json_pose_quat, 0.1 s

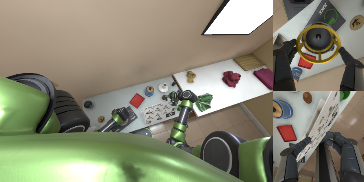R 436 -220 317, 0 0 -100, -42 -91 0, 39, tips 0 -29 145, 12 28 147, -12 28 147. L 218 211 224, 0 0 -100, 10 99 0, 110, tips 0 64 146, 12 -63 147, -12 -63 147. Base. Camera 92 14 1116, 43 10 -90, 22 -97 0
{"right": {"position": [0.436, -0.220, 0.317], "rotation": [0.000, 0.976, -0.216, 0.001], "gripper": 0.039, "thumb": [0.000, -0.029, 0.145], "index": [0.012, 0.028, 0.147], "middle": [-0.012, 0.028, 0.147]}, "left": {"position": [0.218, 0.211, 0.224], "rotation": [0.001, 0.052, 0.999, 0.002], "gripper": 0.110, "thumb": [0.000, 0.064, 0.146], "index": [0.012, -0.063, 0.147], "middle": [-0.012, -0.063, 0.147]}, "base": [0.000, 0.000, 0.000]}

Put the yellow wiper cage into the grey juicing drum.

{"right": {"position": [0.436, -0.221, 0.317], "gripper": 0.040, "thumb": [0.000, -0.029, 0.146], "index": [0.012, 0.028, 0.146], "middle": [-0.012, 0.028, 0.146]}, "left": {"position": [0.218, 0.210, 0.193], "rotation": [0.001, 0.052, 0.999, 0.001], "gripper": 0.095, "thumb": [0.000, 0.051, 0.148], "index": [0.012, -0.052, 0.149], "middle": [-0.012, -0.052, 0.149]}}
